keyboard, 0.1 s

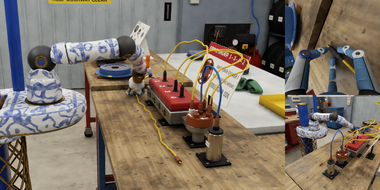R -31 596 1867, -10 70 71, 10 72 -69, 30, tips 0 -23 146, 20 11 147, -20 12 147. Base. Camera 1437, 1 31 95, 100 -2 0

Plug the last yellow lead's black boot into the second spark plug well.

> f3
